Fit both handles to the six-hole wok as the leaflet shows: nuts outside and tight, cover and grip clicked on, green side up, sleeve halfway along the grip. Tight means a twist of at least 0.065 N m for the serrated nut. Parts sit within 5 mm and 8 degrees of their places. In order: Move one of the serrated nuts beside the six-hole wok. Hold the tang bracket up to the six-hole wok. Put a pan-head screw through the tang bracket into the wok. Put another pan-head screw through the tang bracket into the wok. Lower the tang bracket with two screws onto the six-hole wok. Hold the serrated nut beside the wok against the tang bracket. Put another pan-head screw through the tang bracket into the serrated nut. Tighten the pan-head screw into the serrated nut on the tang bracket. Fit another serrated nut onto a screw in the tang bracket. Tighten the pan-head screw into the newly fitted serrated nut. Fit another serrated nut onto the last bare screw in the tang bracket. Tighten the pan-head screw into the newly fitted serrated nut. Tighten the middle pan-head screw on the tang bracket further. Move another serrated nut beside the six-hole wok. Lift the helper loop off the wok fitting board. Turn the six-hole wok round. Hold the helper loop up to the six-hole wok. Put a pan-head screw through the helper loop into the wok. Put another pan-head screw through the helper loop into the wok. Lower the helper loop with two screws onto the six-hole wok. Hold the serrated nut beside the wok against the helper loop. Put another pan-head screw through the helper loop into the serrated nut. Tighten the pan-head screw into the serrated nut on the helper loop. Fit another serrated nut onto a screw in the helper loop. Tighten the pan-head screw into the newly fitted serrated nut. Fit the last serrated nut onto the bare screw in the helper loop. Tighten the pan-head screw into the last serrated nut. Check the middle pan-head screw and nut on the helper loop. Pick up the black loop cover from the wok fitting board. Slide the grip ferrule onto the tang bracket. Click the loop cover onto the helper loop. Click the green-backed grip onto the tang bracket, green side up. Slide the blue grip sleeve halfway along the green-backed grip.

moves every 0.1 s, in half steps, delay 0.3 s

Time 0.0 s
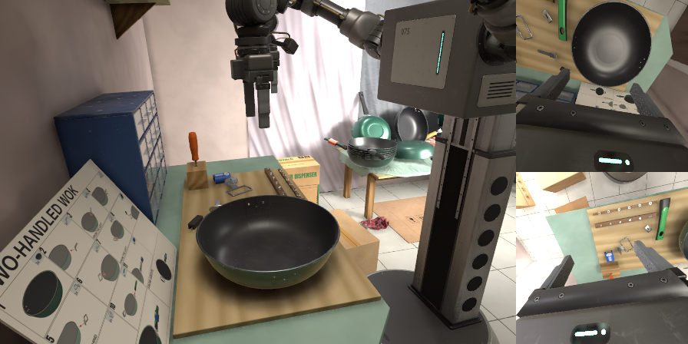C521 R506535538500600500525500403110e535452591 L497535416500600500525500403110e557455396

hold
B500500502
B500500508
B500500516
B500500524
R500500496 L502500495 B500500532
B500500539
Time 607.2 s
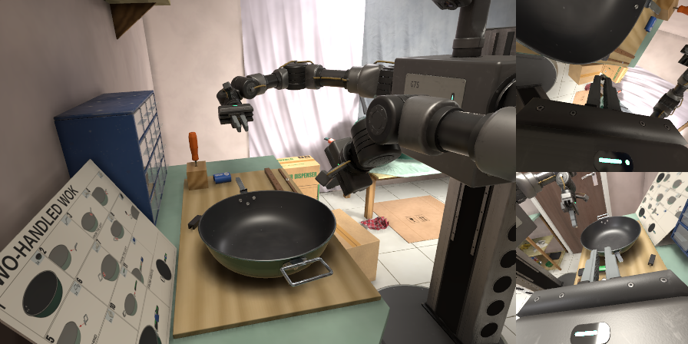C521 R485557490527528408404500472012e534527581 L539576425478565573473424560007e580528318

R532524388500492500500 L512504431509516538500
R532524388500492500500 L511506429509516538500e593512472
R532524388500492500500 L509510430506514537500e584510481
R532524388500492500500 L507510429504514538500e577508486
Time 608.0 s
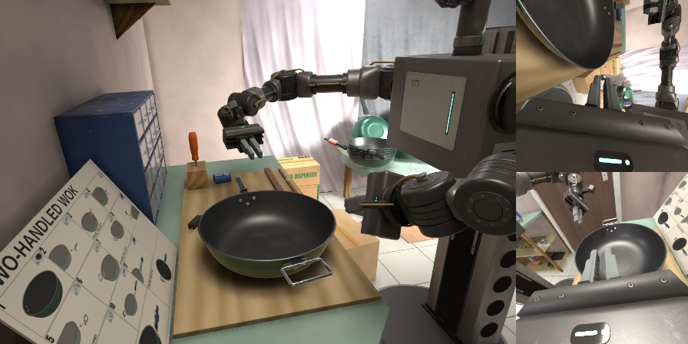C521 R496566448537528411408500461012e521534557 L544578397469543585528419551007e618537303

R531524391500492500500 L502520424506508541500
R530526394500492500500 L499524430504506542500
R529530405500494500500 L495528441503504540500
R528536417500496500500 L490530450503504540500
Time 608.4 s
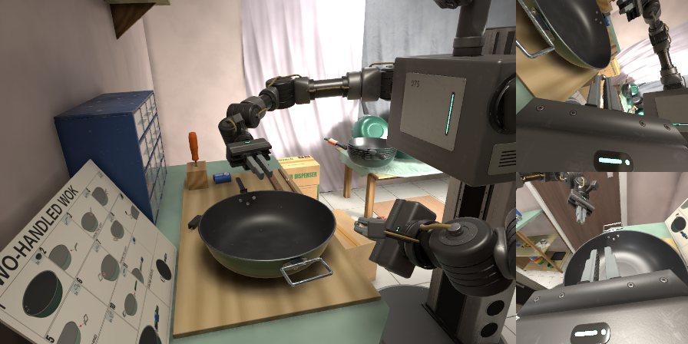C521 R502571425542528414410500456012e516538538 L545580381465530589553428545007e630538301

R524546434500498500500 L486536460503504540500
R522556443 L479540468503502540500
R520564453 L470550472503498540500
R520564462 L461556478502498539500
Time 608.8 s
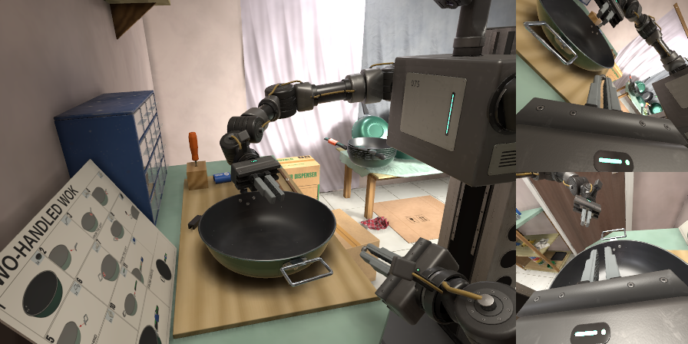C521 R508577405546528416412500452012e515542518 L544586368462517591573445541007e632541302

R516552473 L450548497502498528500
R511536482 L440530519501498517500
R506520493 L436514547e436530519
L441506563
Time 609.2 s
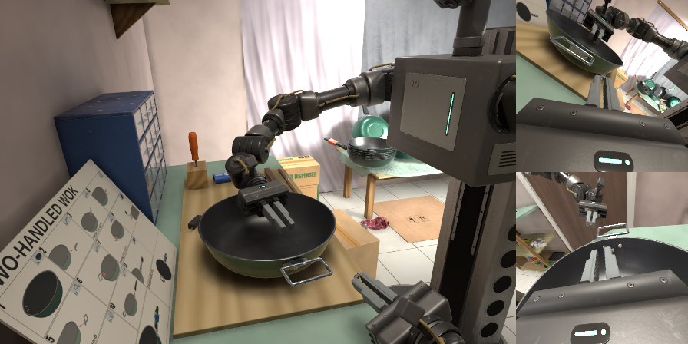C521 R512589395547528416413500451012e518549507 L538595362459503591586467539007e624550304

L454500557500500500500
L470500540
L487500519
L497500508
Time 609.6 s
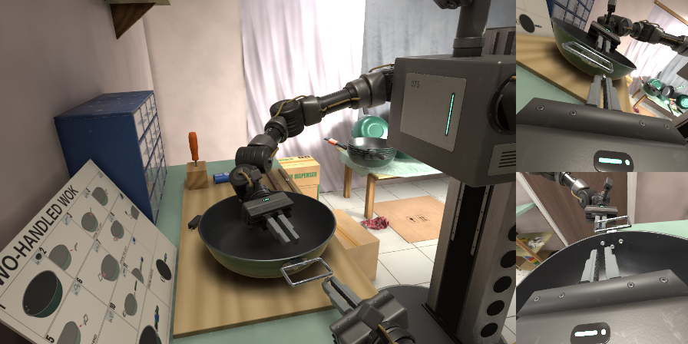C521 R513594392547528416413500451012e519553504 L526600370459499591588474540007e611558308

hold
hold
hold
hold
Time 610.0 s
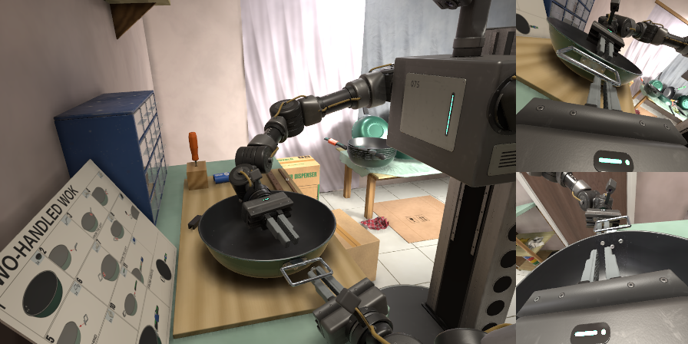C521 R513594392547528416413500452012e519553504 L522600375459499591588474539007e607559309

L500498500
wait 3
R507504486 L500500504507502490500
R513508472 L497500508512506479500
R519510465 L498500510516510473500
R518510467496500506500 L498500510518510472500
R510506480481490535500 L498500510516510473500
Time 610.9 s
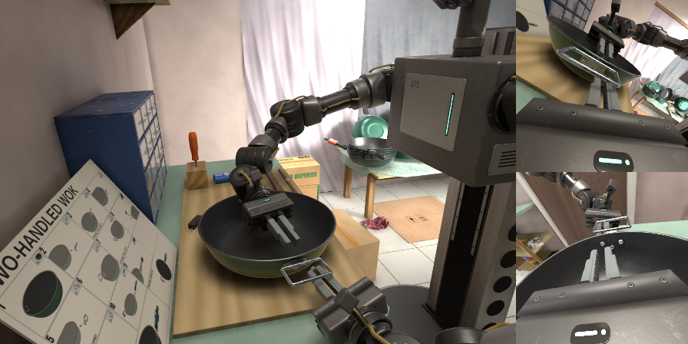C521 R514595390547528416413500452012e519553503 L522600376460499592587469538007e607559309

R504502494464478565500 L496498511516510473500
R498498501453472584500 L498498510516510473500
R501500502450470587500 L499500512514510474500
R500498500450470587500 L497498508510508480500
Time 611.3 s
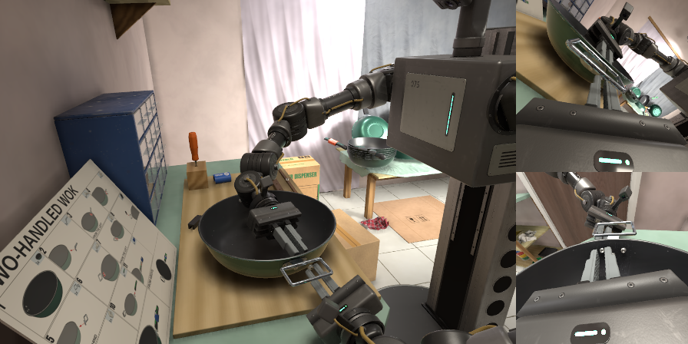C521 R517596385546528416416483448012e521554498 L521600378466495594581448527007e605562311

R500500500452470586500 L498498505509506485500
R500500500452472586500 L499500503505502491500
R502500499455474578500
R506502493471482551500
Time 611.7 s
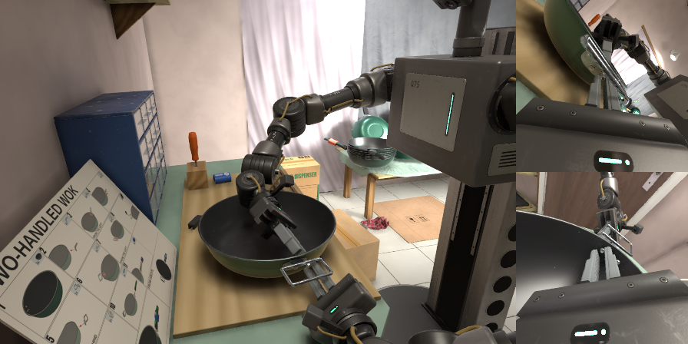C521 R517596385546529416458424451012e521550497 L521600379471492595573433517007e603565313

R508504488488492521500
hold
R503502497
L501498502
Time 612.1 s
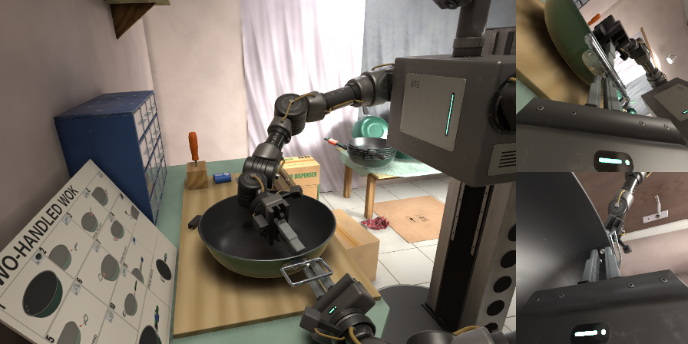C521 R517597384546529416504405470012e521548494 L521600380471492595571431516007e602566313

R500500500500500500500
hold
hold
L499500503
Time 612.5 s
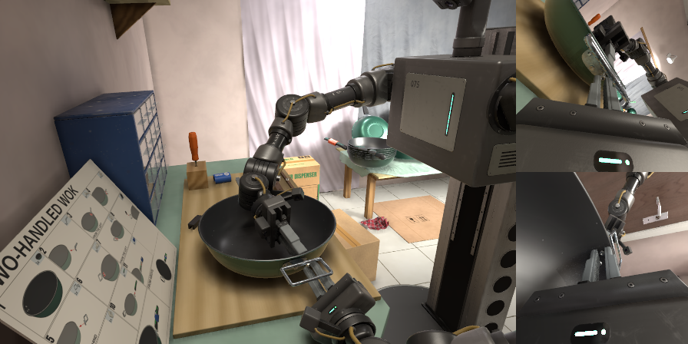C521 R518597383546528416504405470012e522548492 L521600380471492595571431516007e602566313

L498498505
L496498506
L498498505
hold
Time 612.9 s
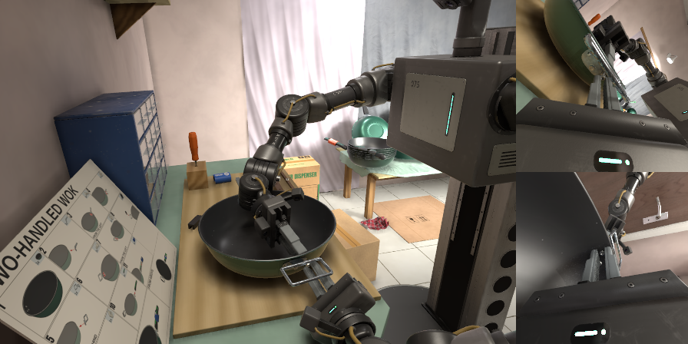C521 R518597383546528416505405470012e522548492 L521600380471492595571431516007e602566313

L499498503
L497498503
hold
hold
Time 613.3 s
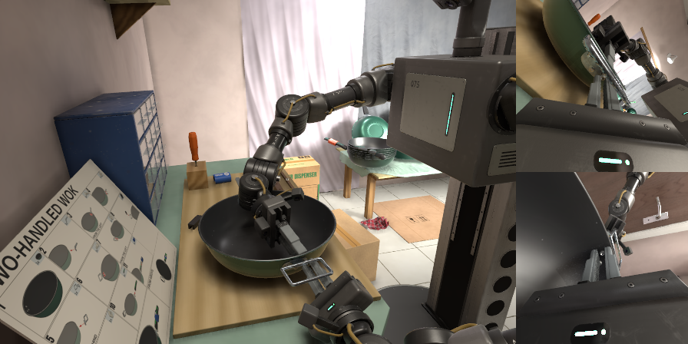C521 R518597383546528416505405470012e522548492 L520599381471492595571431516007e602566313

R500500500500500500488
hold
hold
hold
hold
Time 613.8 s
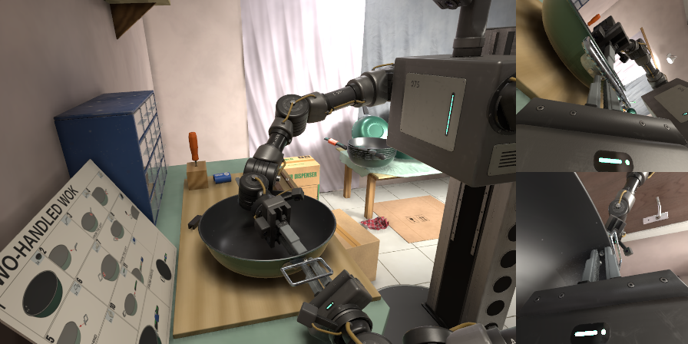C521 R518597383546528416505405470012e522548492 L520599381471492595571431516007e602566314

R502500499
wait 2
R502500499520512462500
R502500499543526425500
R502500499553532405500
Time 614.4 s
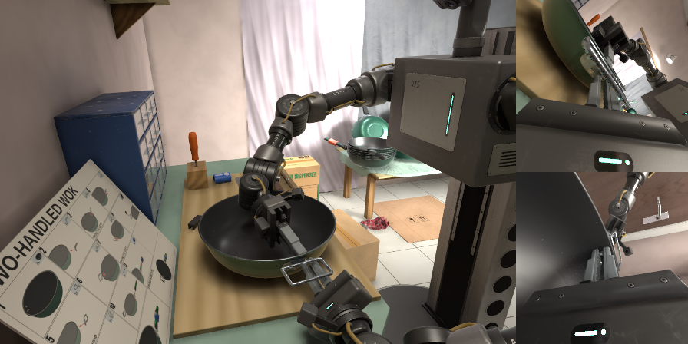C521 R518597383546529416505405470008e522548492 L520599381471492595571431516007e602566313

R502500499553532405500
R502498499553532405500
R502498499553532405500
R501498497551532406500
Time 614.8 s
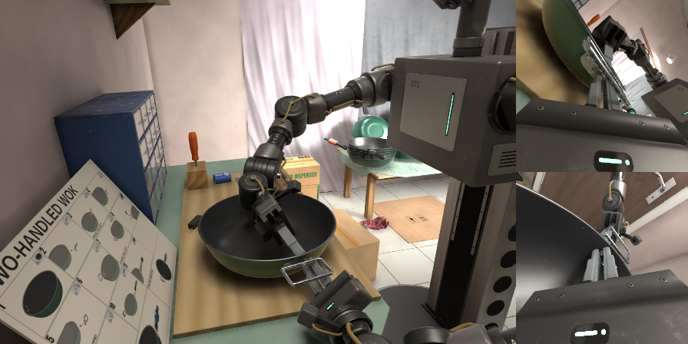C521 R518597383546529416462421452008e521550494 L520599381471491595571431515007e602566313

R501498497553534405500
R501498497553532405500
R501498497553532405500
R501498497551532406500
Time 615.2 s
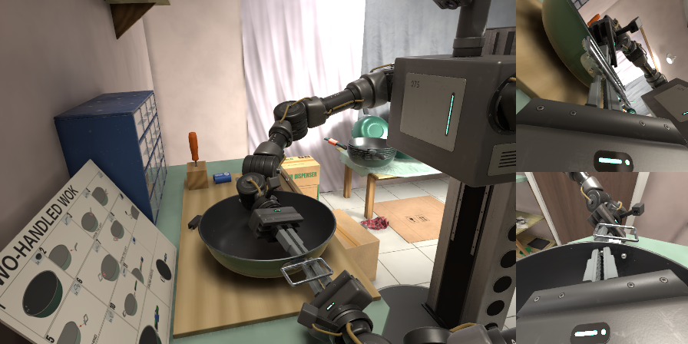C521 R518597383546529416416484448007e522553495 L520599381471491595571431515007e602566313

R501498497553534405500
R501498497553534405500
R501498497553534405500
R501498497553532405500
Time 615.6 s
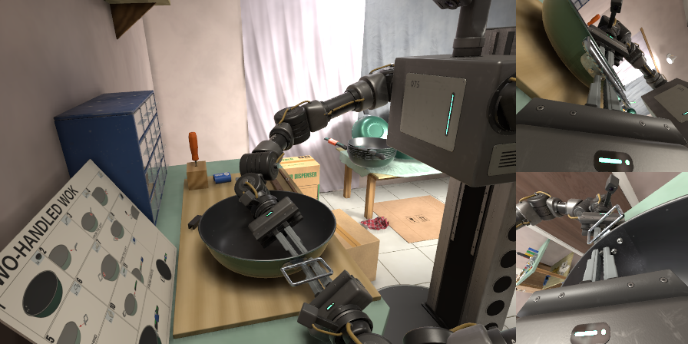C521 R518597383546529416421557476007e523557495 L520599381471491595571431516007e602566313

R501498497549530411500
R501498497530520442500
R501500497513508476500
hold
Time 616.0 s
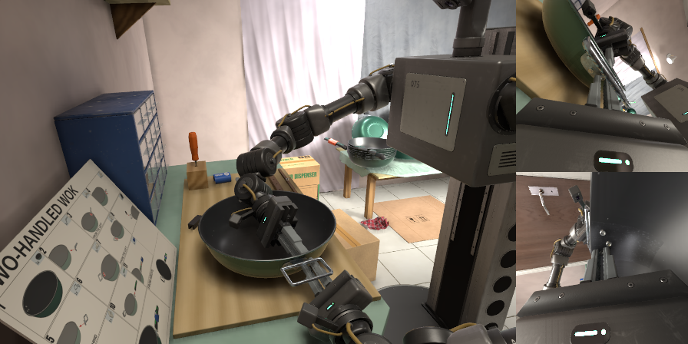C521 R518597383546529416475595518007e525561493 L520599381471491595571431516007e602566313

R501500497498500501500
hold
hold
R498498501
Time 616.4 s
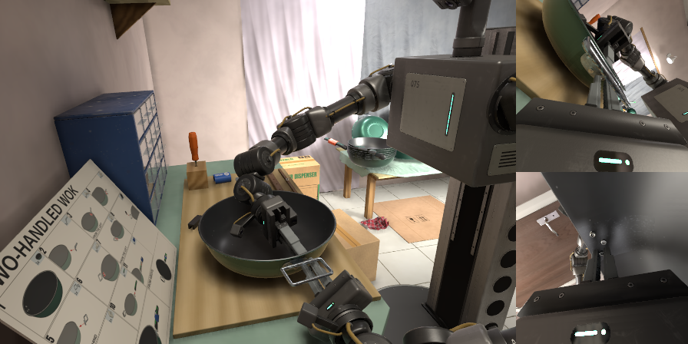C521 R518597383546529416502594534007e525562492 L520599381471492595571431516007e602566313

R497496503
R495496504
hold
R497498503
hold
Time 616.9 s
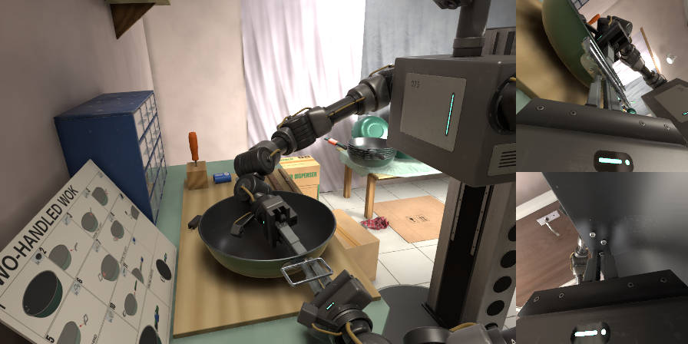C521 R518597383546528416502594533007e525562492 L520599381471492595571431515007e602566314

L502502499
hold
hold
R498498501500500500510
R498498501500500500505
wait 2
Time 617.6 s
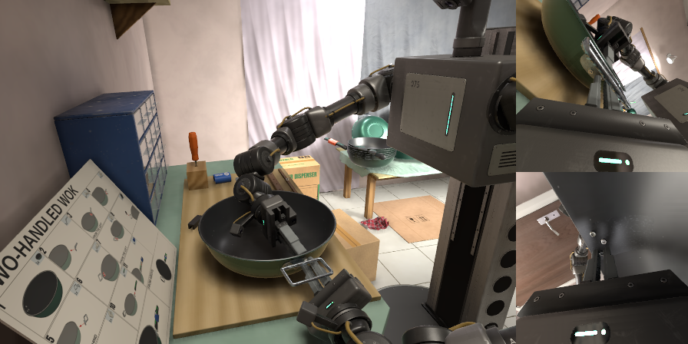C521 R518597383546528416502594533007e525562493 L520599381471491595571431516007e601566314

hold
hold
hold
hold
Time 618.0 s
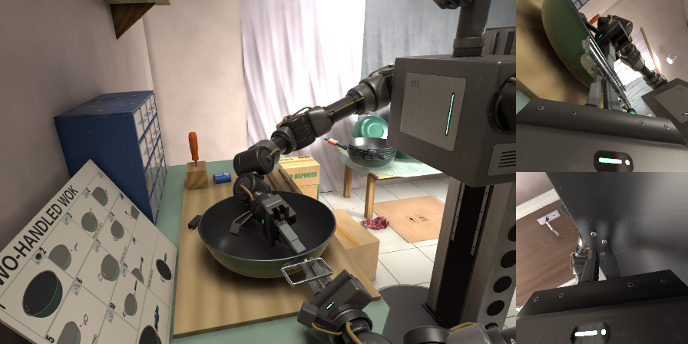C521 R517597383546528416502594533012e525562493 L520599381471492595571431516007e602566314

R499500503489494518500
R499500503468482555500
R500500500453472584500
R502498499446468593500
R500498500445468596500
R498498501445468596500
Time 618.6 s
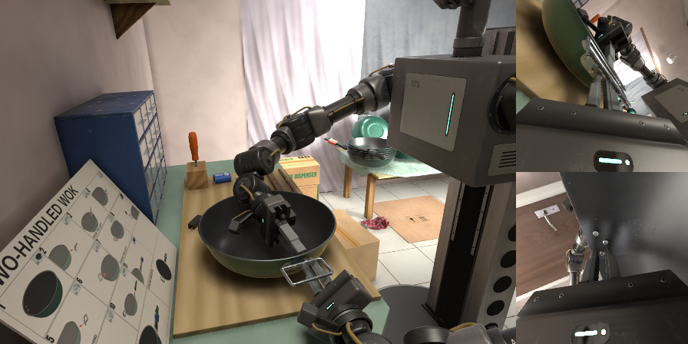C521 R517597384546528416484596523012e525561494 L520599381471492595571431516007e602566314

R498496501445468596500
R502500499447468595500
R500500500447468595500
R500500500446468593500
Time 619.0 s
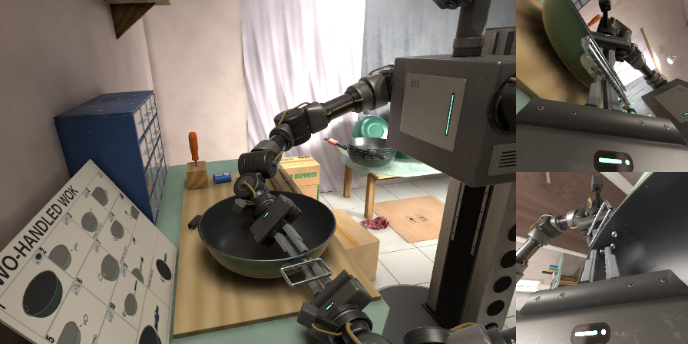C521 R517597384546528416427565482012e523557496 L520599381471492595571431516007e602566313

R500500500444468594500
R501500502446468593500
R501498502447468595500
R500500500446468593500
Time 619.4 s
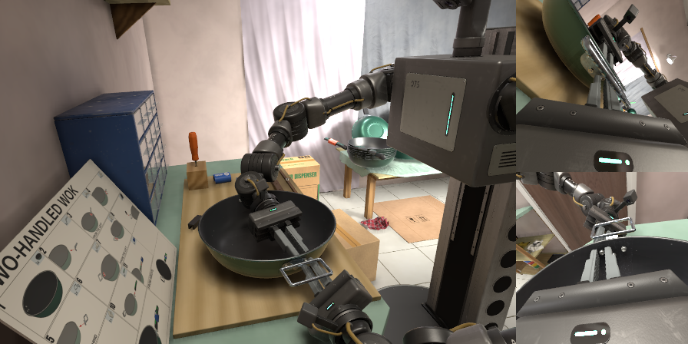C521 R517597384546529416412504453012e521553496 L520599381471491595571431516007e602566313

R500500500445468596500
R500500500447468595500
R502500499457474575500
R504502494478486539500
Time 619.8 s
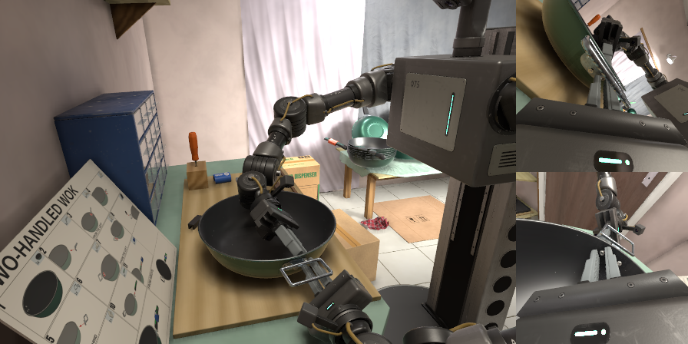C521 R517597384546528416453427450012e521550495 L520599381471491595571431516007e602566313

hold
R503500497
hold
R500500500499500498487
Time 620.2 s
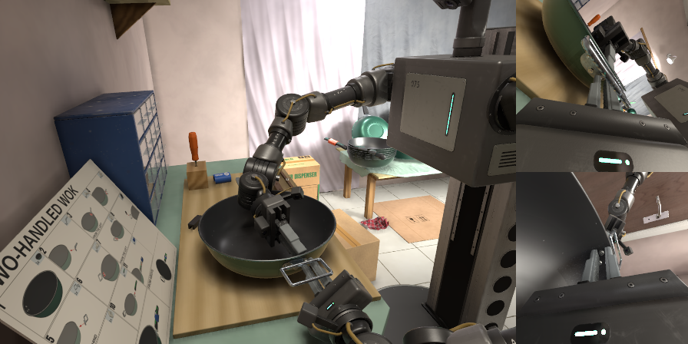C521 R518597383546529416504405470012e522548492 L520599381471491595571431516007e602566314

R500500500
hold
hold
R500498500511508482500
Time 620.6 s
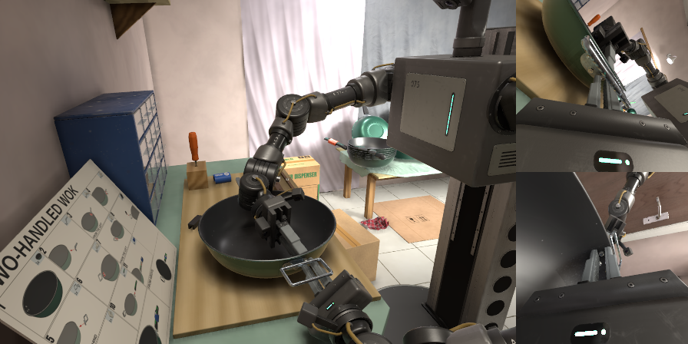C521 R518597383546528416504405470011e522548492 L520599381471491595571431516007e602566314

R500500500532518445500
R500500500547528416500
R500498500551532406500
R500498500553534405500
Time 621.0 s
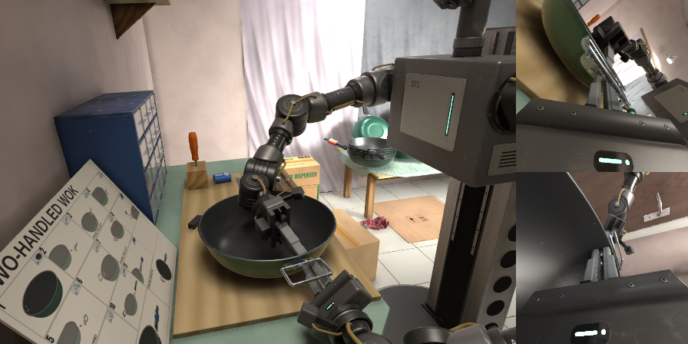C521 R518597383546529416495406465008e522548492 L520599381471491595571431516007e602566313

R500498500553532405500
R500498500553532405500
R500498500553532405500
R500498500553534405500
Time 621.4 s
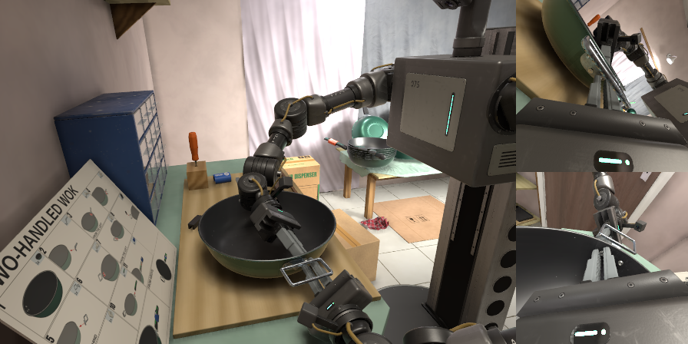C521 R518597383546529416434448446008e521551494 L520599381471491595571431516007e602566314

R500498500553534405500
R500498500551532406500
R500498500553532405500
R500498500553532405500
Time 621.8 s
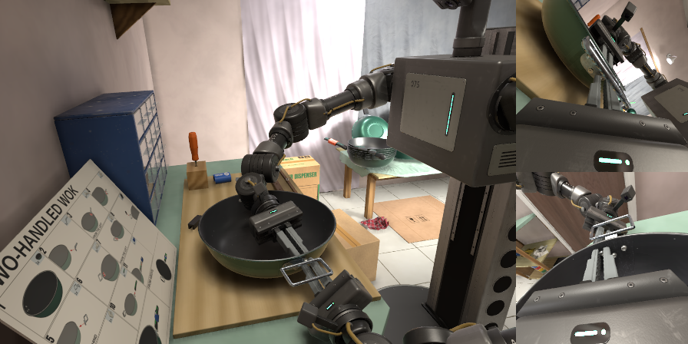C521 R518597383546529416412522459008e522554495 L520599381471491595571431516007e602566314

R500498500553532405500
R500498500553534405500
R500498500551532406500
R500498500542526423500
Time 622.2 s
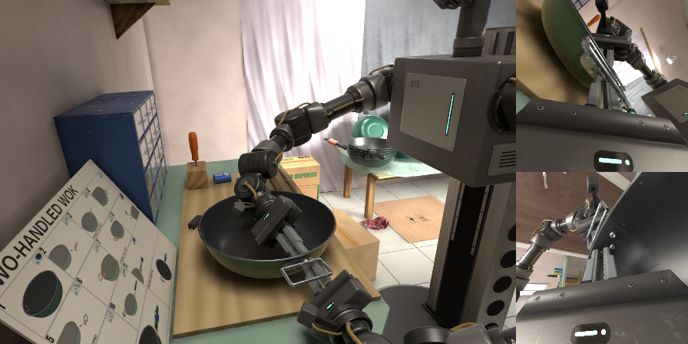C521 R518597383546529416444583497008e523558495 L520599381471491595571431516007e602566314

R500498500521514459500
R500498500506504489500
hold
hold
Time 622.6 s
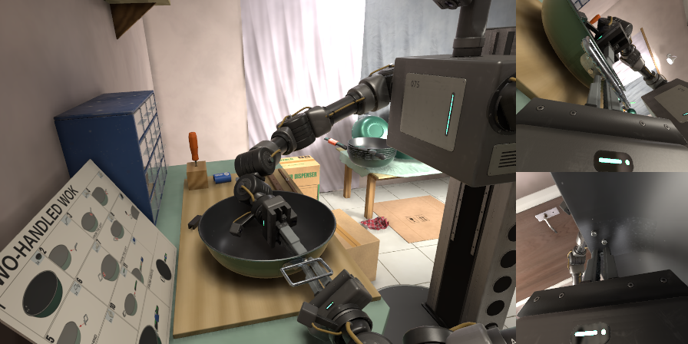C521 R518597383546529416500595532008e525562493 L520599381471491595571431516007e602566313

R500498500498500501510
R500498500498500501504
hold
hold
hold
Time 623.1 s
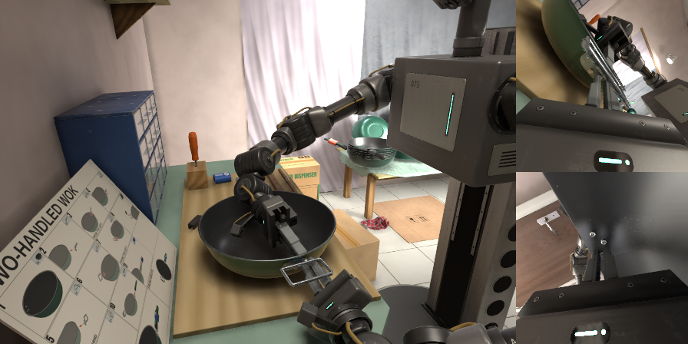C521 R518597383546529416501594533008e525562492 L520599381471492595571431516007e602566313

R500502500
hold
R499500503
R497498508498498505500
R496498506479488536500
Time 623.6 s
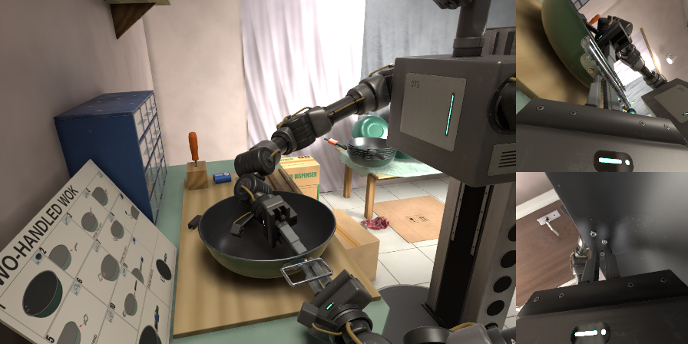C521 R518597383546528416501595532012e525562492 L520599381471491595571431516007e602566314

R499498503460476571500
R500498500447468591500
R500498500445468596500
R499500503445468596500
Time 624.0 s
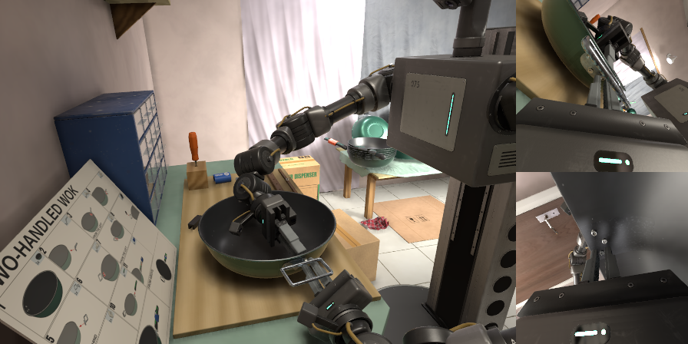C521 R517597384546528416492596528012e525561494 L520599381471491595571431516007e602566314

R498500501445468596500
R500500500446468593500
R502500499446468593500
R501500502446468593500
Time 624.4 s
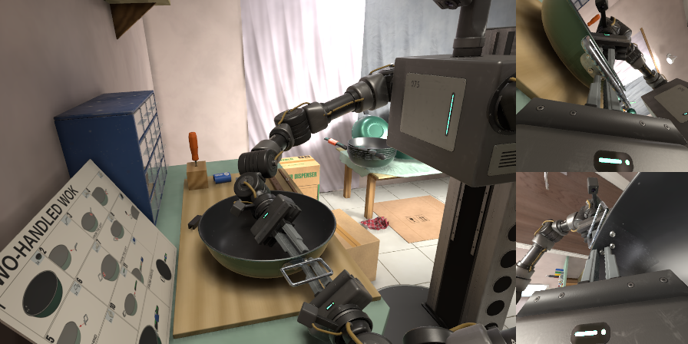C521 R517597384546528416431571486012e523558496 L520599381471491595571431516007e602566314

R500500500447468595500
R500500500446468593500
R500500500446468593500
R500500500446468593500
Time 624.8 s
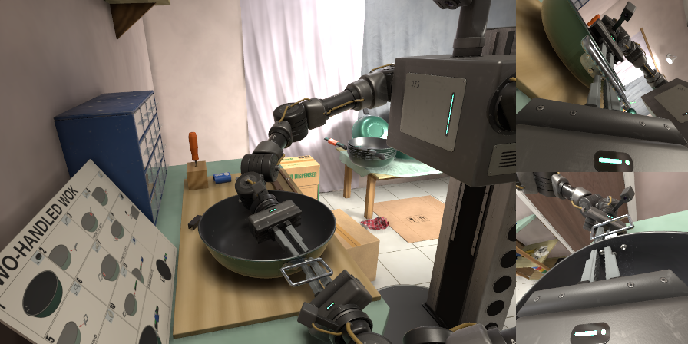C521 R517597384546528416412504453012e522554496 L520599381471491595571431516007e602566314

R500500500447470595500
R498500501446470593500
R500500500449470590500
R503500497467480557500
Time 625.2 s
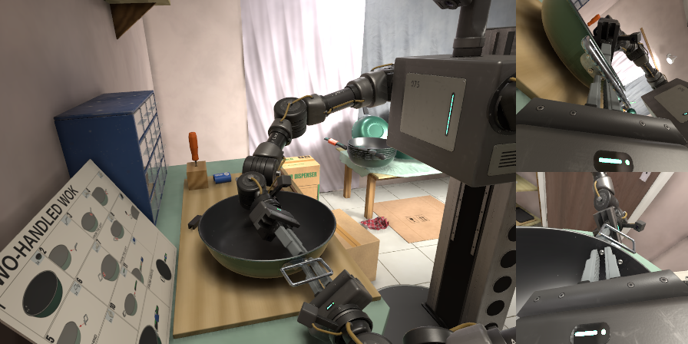C521 R517597384546528416446434448012e521550495 L520599381471491595571431516007e602566314

R504500494487492524500
hold
R501502497
hold
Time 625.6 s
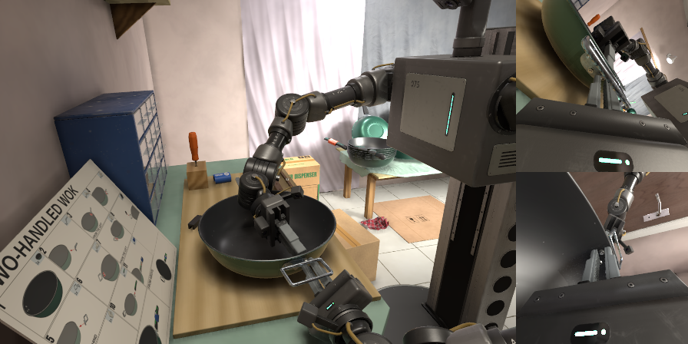C521 R517597383546528416503405470012e522548492 L520599381471491595571431516007e602566314

R500500500501500497488
hold
R500500500500500500500
hold
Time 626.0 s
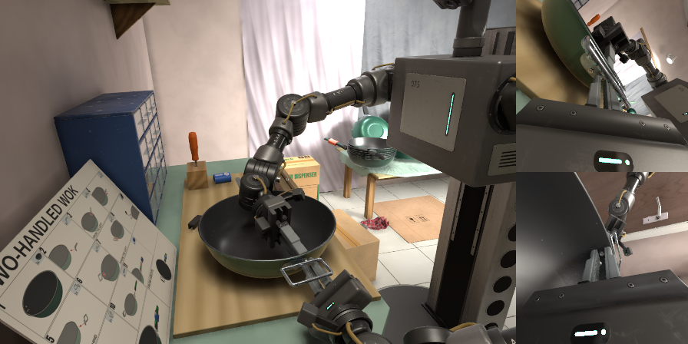C521 R518597383546528416505405471012e522548491 L520599381471491595571431516007e602566314

R500500500510506480500
R500500500531518444500
R500498500547528416500
R501498502554532407500
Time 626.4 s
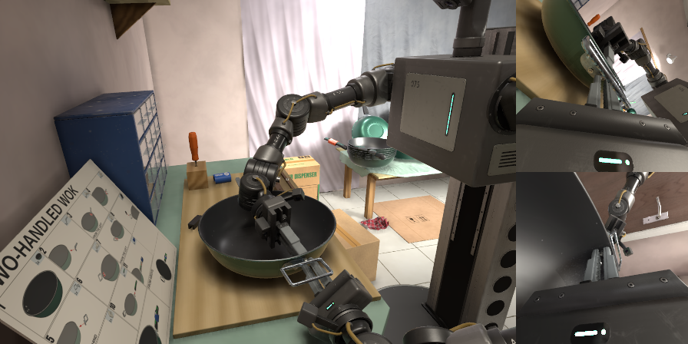C521 R518597383546528416505405470008e522548491 L520599381471491595571431516007e602566314

R501498502553532405500
R500498500553532405500
R500498500553532405500
R500498500553534405500
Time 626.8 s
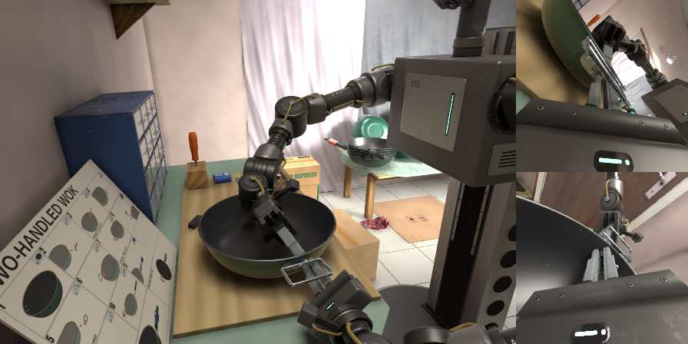C521 R518597383546529416454427450008e521550494 L520599381471491595571431515007e602566314

R500498500551534406500
R500498500551532406500
R500498500553532405500
R500498500553532405500
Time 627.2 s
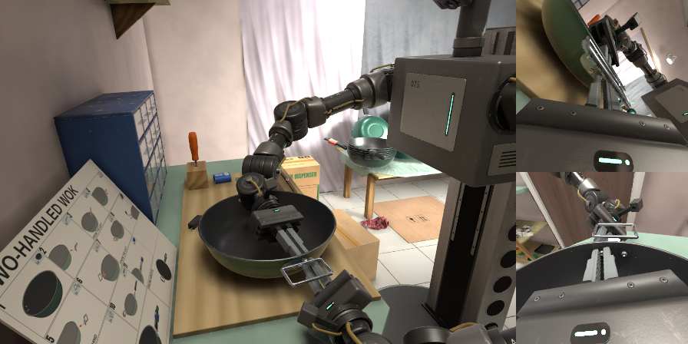C521 R518597383546529416413494450008e522553495 L520599381471491595571431516007e602566313

R500498500553532405500
R500498500553532405500 L499500503
R500498500553532405500
R500498500553534405500
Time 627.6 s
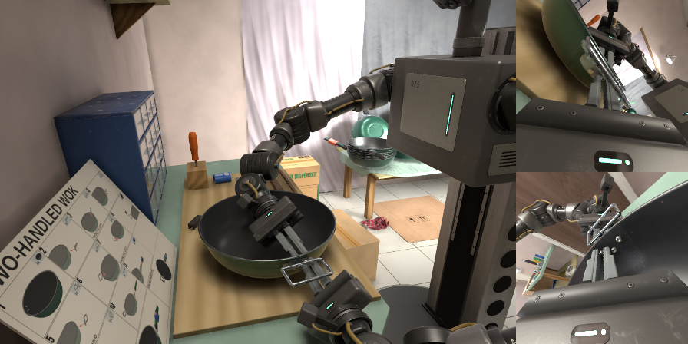C521 R518597383546529416426564481008e523557495 L520599381471491595571431516007e602566313

R502498499541526426500
R502498499521512459500
hold
hold
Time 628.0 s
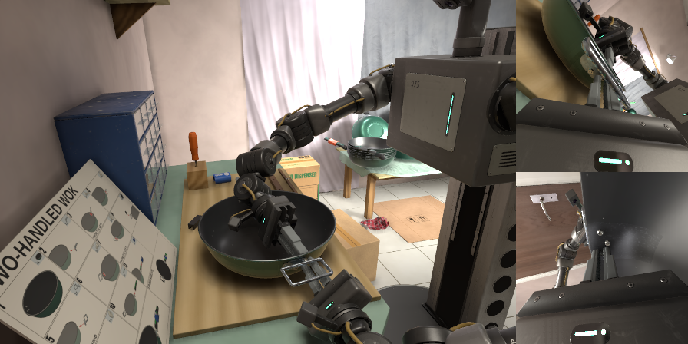C521 R518597383546529416483596524008e525561494 L520599381471492595571431516007e602566314

R502500499498500501510
R500500500498500501505
hold
R500500500
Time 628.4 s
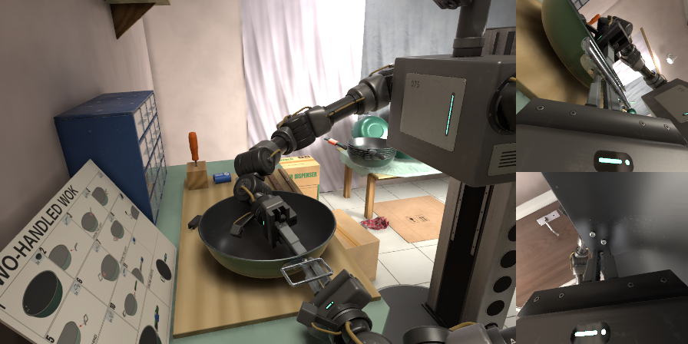C521 R518597383546528416502594533008e525561492 L520599381471492595571431516007e602566314

hold
R497498503
R494498507496498506500
R496498506480488538500
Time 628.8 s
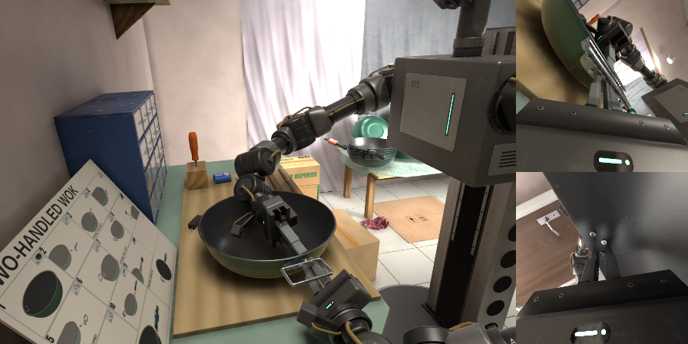C521 R518597383546528416502595533013e525562492 L520599381471491595571431516007e602566314

R499500503460476571500
R501500502447470591500
R500500500446468593500
R500500500447468595500
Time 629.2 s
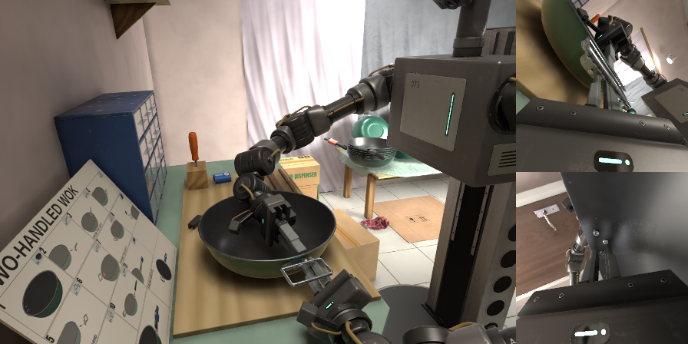C521 R517597384546528416484596524013e525561494 L520599381471491595571431516007e602566314

R500498500445468596500
R501500502445468596500
R501500502446468593500
R500500500446468593500
